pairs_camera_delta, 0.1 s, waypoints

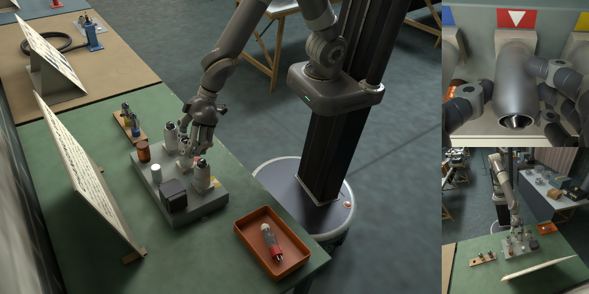R -108 -2 1099, -36 84 40, 54 54 -64, 45, tips 0 -34 175, 30 19 178, 0 33 178, -30 20 178. Base. Camera 880, 1 -74 -67

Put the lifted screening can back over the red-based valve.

position x=-2 y=+4 z=+1 rotation rx=+1.0 ry=+1.1 rz=-1.2 grip=-15 thumb thumb_x=+0 thumb_y=+23 thumb_z=-7 index index_x=+0 index_y=-11 index_z=-4 middle middle_x=+0 middle_y=-12 middle_z=-2 ring ring_x=+0 ring_y=-10 ring_z=-3 | base forward=+0 left=+0 turn_left=+0.0
